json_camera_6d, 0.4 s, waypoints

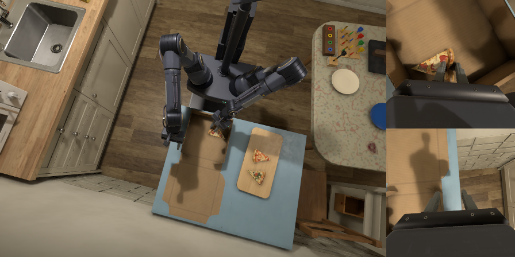R -112 95 987, -11 63 77, -97 -23 5, 53. L 128 -3 1129, -36 48 80, -66 -74 15, 24. Base. Camera 1969, 0 -20 -98
{"right": {"position": [-0.112, 0.095, 0.987], "rotation": [-0.212, 0.745, -0.633, -0.971, -0.233, 0.051], "gripper": 0.053}, "left": {"position": [0.128, -0.003, 1.129], "rotation": [-0.663, 0.472, -0.581, -0.657, -0.739, 0.148], "gripper": 0.024}, "base": [0.000, 0.000, 0.000]}

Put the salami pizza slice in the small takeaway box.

{"right": {"position": [-0.112, 0.096, 0.987], "rotation": [-0.213, 0.745, -0.632, -0.971, -0.235, 0.050], "gripper": 0.053}, "left": {"position": [0.132, -0.008, 1.089], "rotation": [-0.660, 0.476, -0.581, -0.660, -0.737, 0.147], "gripper": 0.027}, "base": [0.000, 0.000, 0.000]}
